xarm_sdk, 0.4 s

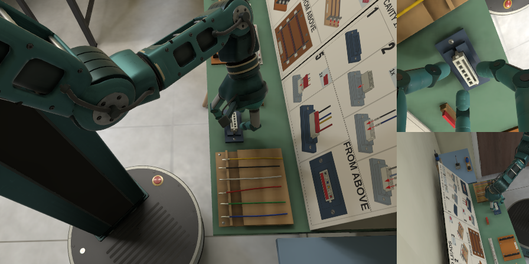R 157 369 824, -5 -3 -100, -97 22 4, 37, tips 0 -27 152, 23 13 152, -23 14 152. Base. Camera 362 77 1409, -36 30 -88, 71 70 -5
arm.set_servo_cartesian([157.4, 369.1, 824.0, 177.4, -2.2, -102.8])
arm.set_gripper_position(214)
arm.move_thumb(0.0, -26.6, 151.9)
arm.move_index(23.4, 13.5, 152.4)
arm.move_middle(-23.4, 13.5, 152.4)
base.move(0.0, 0.0, 0.0)

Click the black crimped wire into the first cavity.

arm.set_servo_cartesian([157.6, 368.4, 829.1, 177.5, -2.3, -102.8])
arm.move_thumb(0.0, -26.5, 152.0)
arm.move_index(23.9, 13.9, 152.3)
arm.move_middle(-23.5, 13.9, 152.4)
